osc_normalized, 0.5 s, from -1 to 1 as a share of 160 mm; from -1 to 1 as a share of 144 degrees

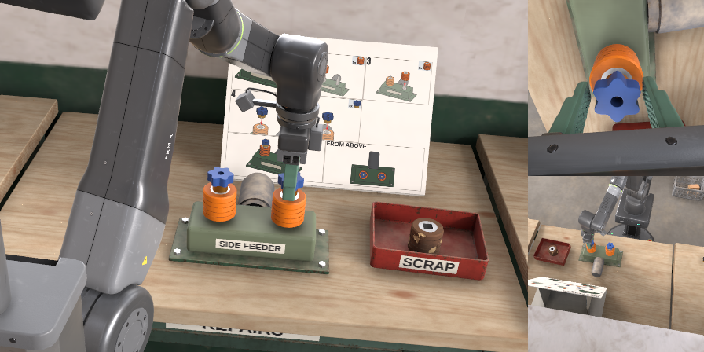R 517 -202 141, -1 0 -100, 100 1 -1, 51. Base. Camera -588 -251 833, 85 7 -52, 12 -99 6

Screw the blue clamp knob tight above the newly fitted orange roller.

[0.004, 0.002, -0.003, 0.001, -0.001, 0.021, 0.42, 0.000, 0.000, 0.000]
